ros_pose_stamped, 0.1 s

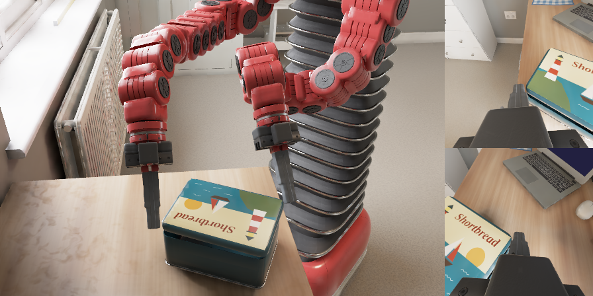R 811 105 109, 43 46 -77, 75 -67 2, 0. L 601 251 107, 39 56 -73, 83 -56 1, 0. Camera 1175 547 622, -66 -52 -54, -62 78 0
right_pose: {position: {x: 0.8105, y: 0.1049, z: 0.1086}, orientation: {x: -0.858, y: -0.387, z: -0.311, w: 0.129}}
right_gripper: {position: 0.0000}
left_pose: {position: {x: 0.6013, y: 0.2509, z: 0.1072}, orientation: {x: -0.822, y: -0.435, z: -0.327, w: 0.169}}
left_gripper: {position: 0.0000}

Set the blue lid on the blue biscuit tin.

right_pose: {position: {x: 0.8086, y: 0.1089, z: 0.1088}, orientation: {x: -0.856, y: -0.391, z: -0.309, w: 0.134}}
left_pose: {position: {x: 0.6027, y: 0.2497, z: 0.1073}, orientation: {x: -0.823, y: -0.434, z: -0.327, w: 0.166}}
